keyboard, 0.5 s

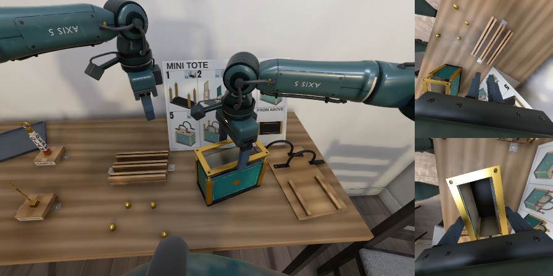R 62 372 345, 0 100 0, -39 0 92, 89. L -148 300 412, 0 100 0, -39 0 92, 17. Base. Head -9 43. Camera 523, 0 69 73, 100 0 0

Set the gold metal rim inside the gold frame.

R> d1 f11 s1 e1 x9
